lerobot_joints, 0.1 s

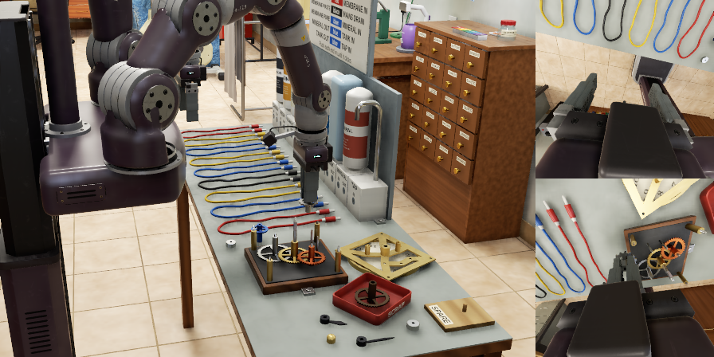R joints -27 40 25 88 0 26 29, 433 -1 130, 0 1 -100, -4 -100 -1, 11. L joints 43 -5 40 122 0 23 -44, 237 356 235, 0 -1 -100, -1 -100 1, 94. Torso joints 783. Base. Camera -47 -1241 711, 27 88 -38, 96 -29 1
{"right_j1.pos": -26.6, "right_j2.pos": 40.4, "right_j3.pos": 25.4, "right_j4.pos": 87.5, "right_j5.pos": 0.4, "right_j6.pos": 26.2, "right_j7.pos": 28.8, "right_grip.pos": 12, "left_j1.pos": 43.3, "left_j2.pos": -4.7, "left_j3.pos": 39.6, "left_j4.pos": 122.2, "left_j5.pos": 0.2, "left_j6.pos": 23.3, "left_j7.pos": -44.0, "left_grip.pos": 100, "t1.pos": 782.8, "forward.pos": 0.0, "left.pos": 0.0, "turn_left.pos": 0.0}

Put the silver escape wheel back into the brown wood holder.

{"right_j1.pos": -20.3, "right_j2.pos": 35.6, "right_j3.pos": 27.5, "right_j4.pos": 93.2, "right_j5.pos": -0.2, "right_j6.pos": 23.8, "right_j7.pos": 23.0, "right_grip.pos": 0, "left_j1.pos": 43.3, "left_j2.pos": -4.6, "left_j3.pos": 39.6, "left_j4.pos": 122.1, "left_j5.pos": 0.2, "left_j6.pos": 23.3, "left_j7.pos": -44.0, "left_grip.pos": 100, "t1.pos": 782.8, "forward.pos": 0.0, "left.pos": 0.2, "turn_left.pos": 0.0}
